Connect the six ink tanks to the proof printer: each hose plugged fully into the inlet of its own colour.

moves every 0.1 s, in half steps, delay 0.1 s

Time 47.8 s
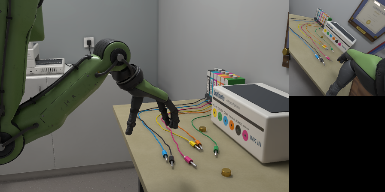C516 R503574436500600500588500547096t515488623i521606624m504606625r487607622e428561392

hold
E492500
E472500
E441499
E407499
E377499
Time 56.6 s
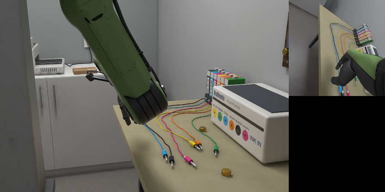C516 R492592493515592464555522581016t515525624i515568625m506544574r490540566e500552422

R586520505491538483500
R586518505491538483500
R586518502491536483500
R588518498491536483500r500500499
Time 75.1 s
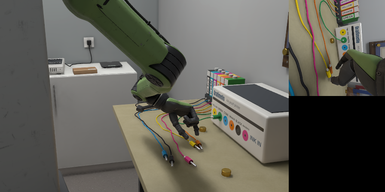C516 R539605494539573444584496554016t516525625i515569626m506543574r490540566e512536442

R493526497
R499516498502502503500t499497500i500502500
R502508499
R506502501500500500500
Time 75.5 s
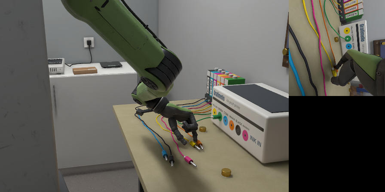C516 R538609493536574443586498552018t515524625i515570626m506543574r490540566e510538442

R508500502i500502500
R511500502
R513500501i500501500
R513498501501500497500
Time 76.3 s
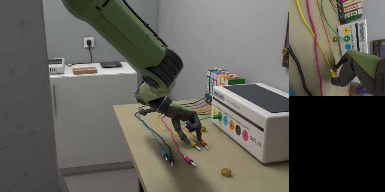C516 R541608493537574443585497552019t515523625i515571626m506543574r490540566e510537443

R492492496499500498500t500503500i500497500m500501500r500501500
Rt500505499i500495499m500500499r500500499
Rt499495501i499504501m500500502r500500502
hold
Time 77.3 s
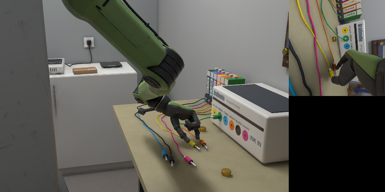C516 R540607493538573443585497552013t515527624i515567625m506543574r490540566e511537442

R501522502t500501500i500499500m500500501r500500501
R500518500502500503500t500503500i500497500
R500512500t500502501
R500506500501500502500t500503500i500497500
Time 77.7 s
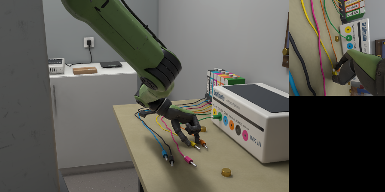C516 R540611493535574443585499552009t515531624i516564625m506544574r490540566e509538443

Rt500504500i500496500
Rt501505500
Ri501495500
Rt501502499i500497499r500500499
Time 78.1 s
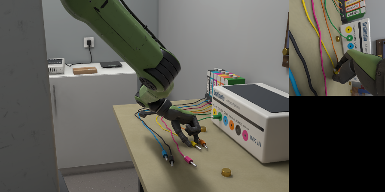C516 R540611493535575443585499552005t514533624i515562626m507543574r490540567e509538443

Rt501506498i501493498m500500498r500500498
Rt502511496i502488496m500500497r500500497
Rt502512496i502487496r500500497
R499500498i502486495m500500497r500500497
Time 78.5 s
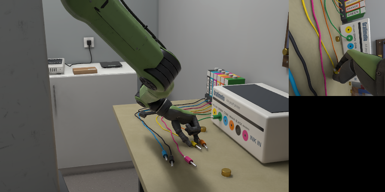C516 R540611493535575444585499552003t514535624i515562625m507544573r490540565e509538443

R499492498499500498500i502487496m500500497r500500497
R498482501498498497500t501509497i502489496m500500497r500500497
R502464506498496494500t501506498i501494498m500500497r500500497
R504452512497492492500t501505499i501495499m500500497r500501497
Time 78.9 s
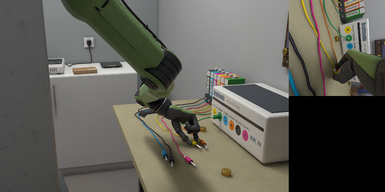C516 R540610493536574443585498552003t515535624i516560625m507544569r490540561e510538443

R508446526497482492500m500500497
R513446540497472495500r500501499
R514452549498464497500
R513458551499460498500
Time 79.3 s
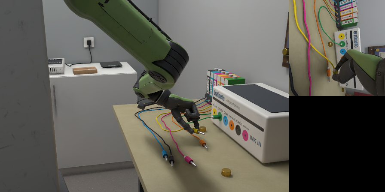C516 R542600498546571447578496562004t515534624i516561625m507544566r490541558e515533443

R512468550499458498500
R514476549497458499500
R512486545498460501500
R512492545498460501500
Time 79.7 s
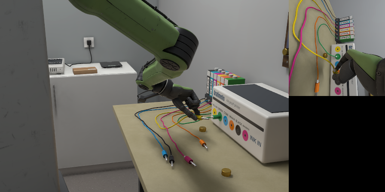C516 R546593509560570461557496582004t515534624i516561625m507544566r490542558e521525444

R511496544498458504500
R511500541498458504500
R512502538498458504500t501507498
R512502538496458505500t501506498
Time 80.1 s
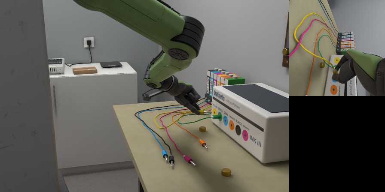C516 R548592519568570479531498595004t515534624i516561625m507544566r490542558e524518444

R511502536496458505500t501507498
R509500535496460505500
R508496533496460505500t501506498
R507498532496460505500
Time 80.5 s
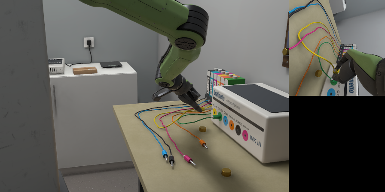C516 R551592527569572497502502600003t515534624i516561626m507544566r490542558e527512445

R509502528496462505500
R510508522498466504500
R513520515499476503500
R511530509502488503500t501506499
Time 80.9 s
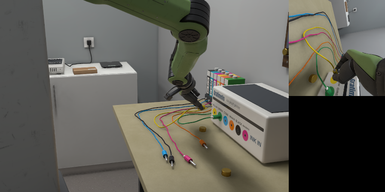C516 R552593533566574513476504597003t515534624i516561626m507544566r490542558e528508447

R508532504
R504526502503498501500
R501516502
R501508502
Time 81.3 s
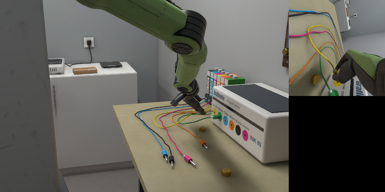C516 R554599535564575518470502595003t515534624i516561626m507544566r490542558e525516445

R498502501
hold
hold
hold
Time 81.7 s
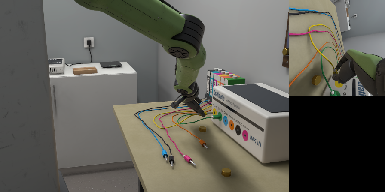C516 R554600535564575518470502595003t515534624i516561626m507544566r490542558e524518445

hold
hold
R499500498500500500500
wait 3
R501498502501502502500
R504498502
R507498503502502503500
R509500503502502503500
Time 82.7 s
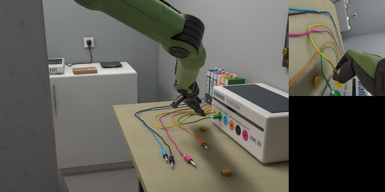C516 R555600535563575518471502596003t515534624i516561626m507544566r490542558e524518445

R511500502503502501500
R510500500
R508500502
R507498503
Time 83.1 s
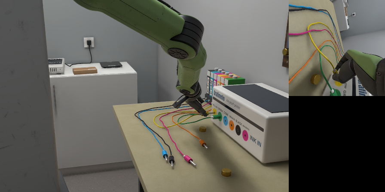C516 R557600535563576519471500596003t515534624i516561626m507544566r490542558e524519446

hold
hold
R500500500
hold
Rt502507498i501493498r500500501
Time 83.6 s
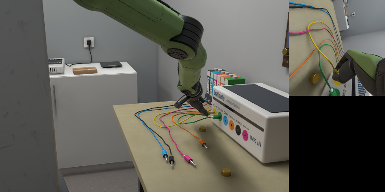C516 R558600536563575519472500596003t515534624i516561626m507544566r490542558e524519446

R502498499501502502500t502512496i501488496
R504498499502502503500t502515495i502485495m500501499r500501499
R510498500502502503500m500501498r500501498
R514498500502504503500t502515495
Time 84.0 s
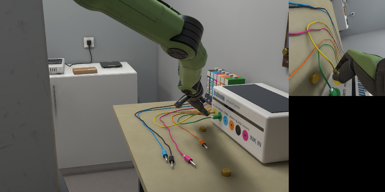C516 R558600536562576519472498596003t515535624i516560625m507544565r490542558e524519446

R517498500504502502500m500500498r500501498
R522498500t503517494i503484494
R526500499503502501500t502520492i503480492
R529500500503502501500t502523491i504477490
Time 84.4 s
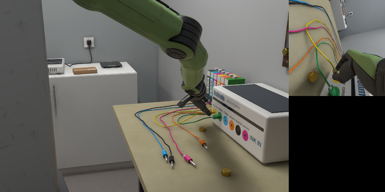C516 R561599536561577520473496596002t516535624i516560625m507545563r490543556e523519447

R529500500t502526489i504474488
R532500497503502498500t502529487i505472486
R533500499t502532485i506469484
R526500499502502499500
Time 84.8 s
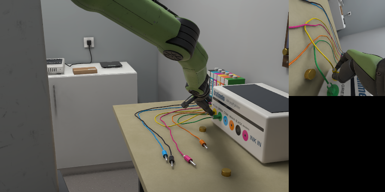C516 R564599537560577522473493596001t517536624i518560625m507545563r490543556e522520448

R516500499t501530486
R511500498t502531485
R504500499
R501500497498500497500
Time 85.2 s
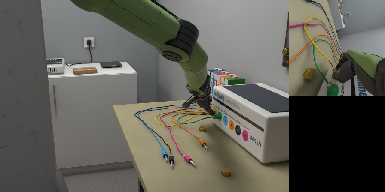C516 R564599537560577522473493596001t517536624i516560625m507545563r490543556e522521448

R499500498
R499500498499502498500
R499500498
R497500499
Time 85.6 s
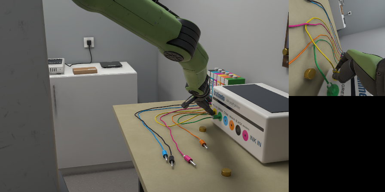C516 R564600537561577521474494596001t516536624i516560625m507544563r490543556e522521448

R497500499500500500500
Rt504525489i505475489m500501499
Rt502516494i503484494
R500498500t501506498i501494498m499500500
Rt500499500i500501500m500499501
Rt500498500i500502500
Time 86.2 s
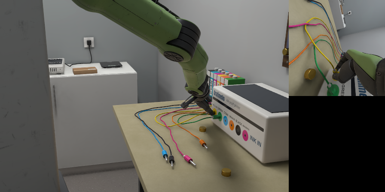C516 R564600537561577521474494596003t515535624i516561625m507545562r490543556e522521448

Rt500497500i500503500
R499500498t500497500i500504500
R496498498t500492500i499507500m500501503r500498504
R493490497498498501500t500493500i499504500m500500506r500497506
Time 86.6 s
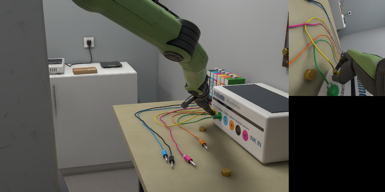C516 R564600537561577521474494596008t515532624i516564625m507544563r490543556e522521448

R491480497497498499500t500495500m499500507r500498507
R485470496496502498500r500499506
R478468496494506499500r500500504
R477472494495516496500m500500502r500500503
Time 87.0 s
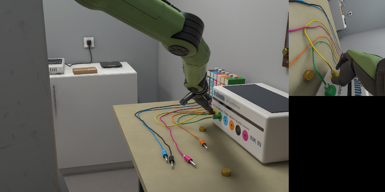C516 R562596536561577520474496596016t515525624i515568625m506544570r490541563e525516447

R480480489498526494500m500500502
R485488486501534494500m500500502
R488494482503538493500m500500502
R490500478503540493500m500500502
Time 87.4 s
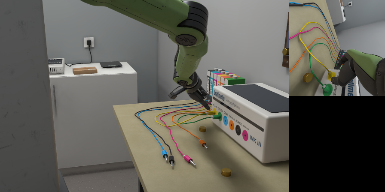C516 R558592534566575509489498599016t515525624i515568625m506544572r490541566e527511447

R492500474501540494500m500500502
R494502470501540494500
R494502470499540496500
R495506467499540496500
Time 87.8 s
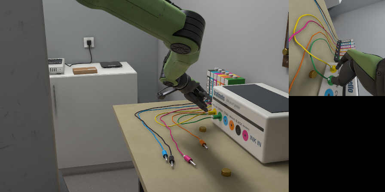C516 R557592528568572491518496598016t515525624i515568625m506544574r490541566e525517447

R495504467498538497500
R495504465498538497500
R497506463499540498500
R496506462499540498500
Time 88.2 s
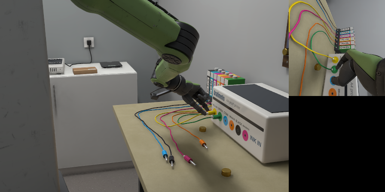C516 R555593521565571471544497590016t515525624i515568625m506544574r490541566e521523447

R496506462498540497500
R496506462496540498500
R496506462496540498500
R493508461496540498500
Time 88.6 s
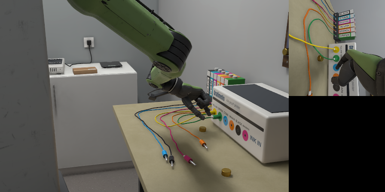C516 R554594513555570453567497574016t515525624i515568625m506544574r490541566e516528450

R492510460498540497500
R491514458498540497500
R489516456498538497500
R487522460498536497500
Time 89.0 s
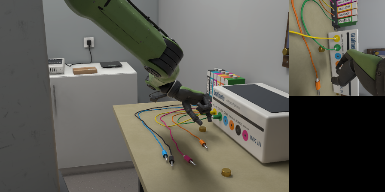C516 R552596504540568438585497552016t515525624i515568625m506544574r490541566e511532453

R488524465499530498500
R490522475498520501500
R495516486500510500500
R498508494500504500500
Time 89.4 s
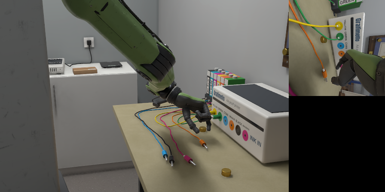C516 R549601497527567431594496533016t515525624i515568625m506544574r490541566e506536455

R498504497500502500500
hold
R500500500
hold
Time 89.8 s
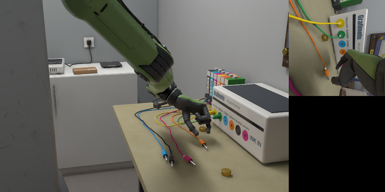C516 R549602496525567430595496531016t515525624i515568625m506544574r490541566e505536456

hold
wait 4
R501506502501500502500t500502500i500498500
R501514502502500503500t501506499i501494499m500500499r500500499
R500526500505500504500t500502500i500498500m500500501r500499500
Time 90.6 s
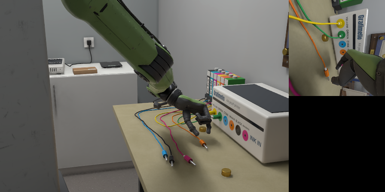C516 R549603496525567430595497531015t515526624i515568625m506544574r490541566e505536456

R502534499506500505500t501506499i501494499m500500499r500500499
R502534499506498505500t499500500i499500500m500500501r500500501
R500528500505498504500t500505499i500495499m500500499r500500499
R499520498t500502501i500498501m500500501r500500501
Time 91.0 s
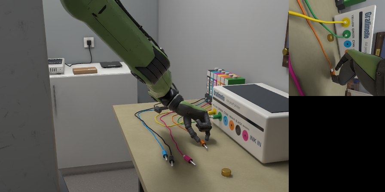C516 R549610496523571433595499531008t515530624i515563625m506543574r490540566e503538457

R500512500501500502500t500502501
R500504500501500502500t500502501i500498501
Rt500499500i500499500
Rt501505498i501495498m500500499r500500499
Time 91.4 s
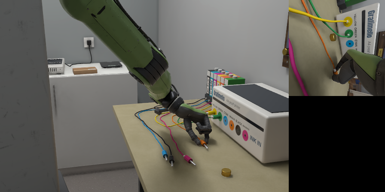C516 R549611496522572434595500531005t515532625i515561626m506543574r490540566e502538457

Rt501509497i502490496m500500497r500500497
Rt501512496i502487495
Ri502488496m500500497r500500497
R498500501i502489497m500500497r500500497
